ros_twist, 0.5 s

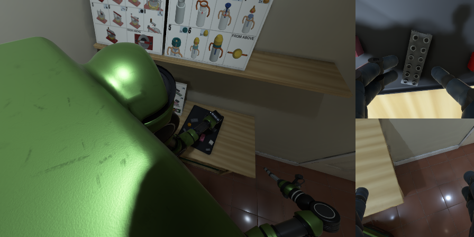R 597 -201 1054, 62 19 -76, 43 -89 13, 126, tips 0 -75 146, 12 74 147, -12 74 147. L 563 298 908, 0 0 -100, 95 32 0, 45, tips 0 32 145, 12 -31 147, -12 -31 146. Base. Head 58 59. Camera 69 58 1805, 27 44 -86, 85 -53 0

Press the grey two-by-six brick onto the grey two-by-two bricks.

right_twist: {linear: {x: 0.000, y: 0.000, z: 0.000}, angular: {x: 0.00, y: 0.00, z: 0.00}}
right_gripper: {position: 0.126}
right_thumb: {thumb_x: 0.000, thumb_y: 0.000, thumb_z: 0.000}
right_index: {index_x: 0.000, index_y: 0.000, index_z: 0.000}
right_middle: {middle_x: 0.000, middle_y: 0.000, middle_z: 0.000}
left_twist: {linear: {x: 0.001, y: -0.001, z: -0.051}, angular: {x: 0.00, y: 0.00, z: 0.00}}
left_gripper: {position: 0.045}
left_thumb: {thumb_x: 0.000, thumb_y: 0.000, thumb_z: 0.000}
left_index: {index_x: 0.000, index_y: 0.000, index_z: 0.000}
left_middle: {middle_x: 0.000, middle_y: 0.000, middle_z: 0.000}
cmd_vel: {linear: {x: 0.000, y: 0.000}, angular: {z: 0.000}}
head: {pan: 0.00, tilt: 0.00}
